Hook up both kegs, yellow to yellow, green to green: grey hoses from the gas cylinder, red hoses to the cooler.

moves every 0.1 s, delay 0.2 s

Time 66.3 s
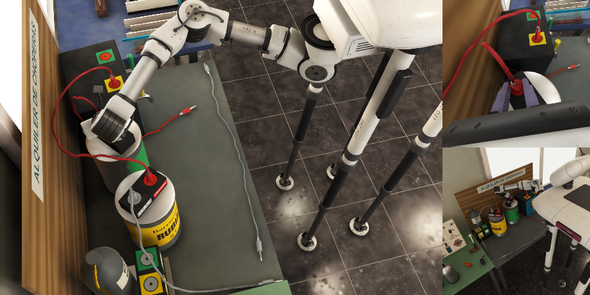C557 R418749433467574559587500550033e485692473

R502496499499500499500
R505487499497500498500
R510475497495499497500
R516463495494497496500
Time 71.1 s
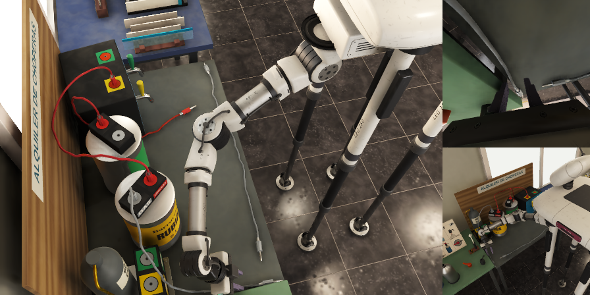C557 R519818336553585503494500600033e497747421

R499507501500500500500
R500504503500500499500
R500501505500500498500
R500499509500500497500
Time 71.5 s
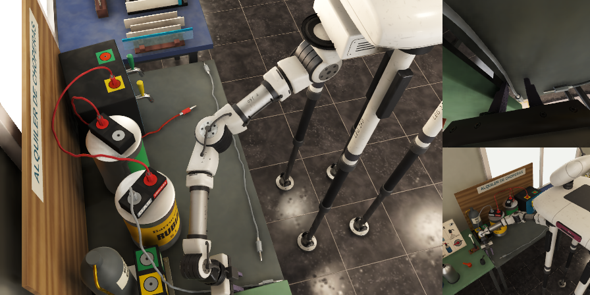C557 R519822336553585504493500600033e499749420

R501499511500500496500
R504499512501500494500
R507499511501500493500
R509499509501500493500
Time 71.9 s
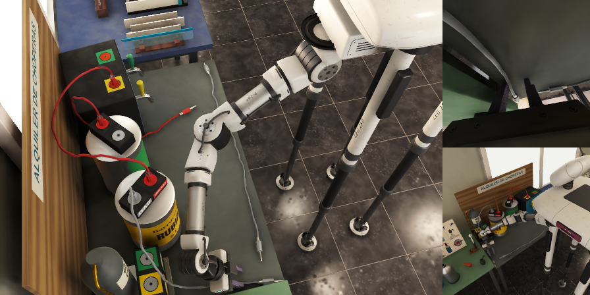C557 R520822340557582504493500600033e498750423

R509498507500500494500
R506499504500500496500
hold
hold
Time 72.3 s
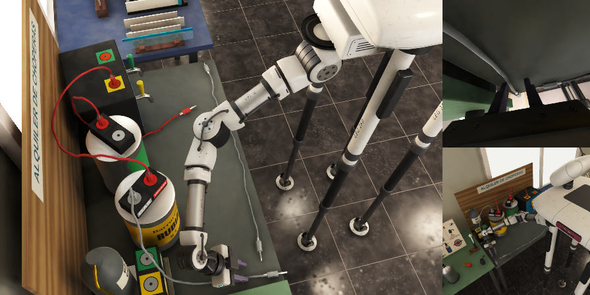C557 R523821344565576504493500600033e497753427

hold
hold
hold
hold
hold
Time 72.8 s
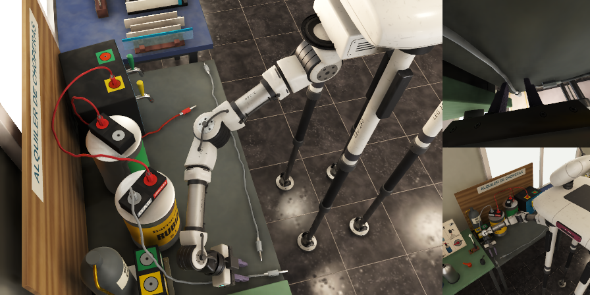C557 R523821344565576505493500600033e498753427

hold
R514499498500501500500
R527499496
R534498497500501500500
R534498498
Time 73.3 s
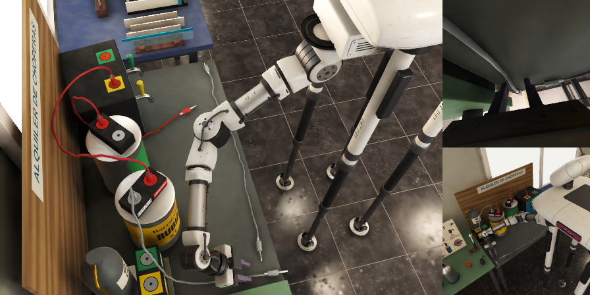C557 R527821343565576504494500600033e498754427

R531499501
R526501503
R518505503
R510507502
